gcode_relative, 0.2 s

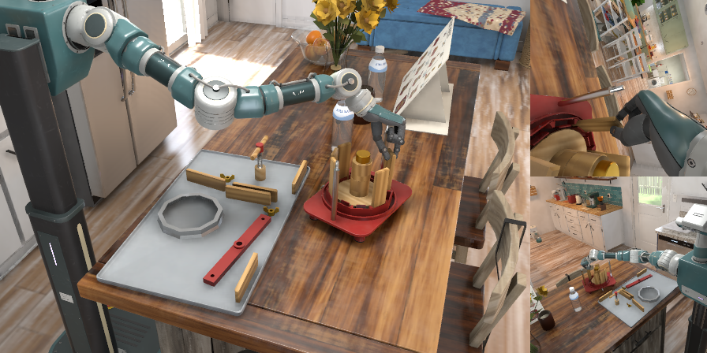R 205 -874 166, -32 -29 -90, 55 -84 7, 0, tips 15 36 124, 16 56 126, 7 45 62, -10 43 56, -22 42 51. Base. Camera -1012 -1026 904, 77 32 -56, 37 -93 -2

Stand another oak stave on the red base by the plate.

G91 G1 X-0.1 Y0.5 Z-4.2
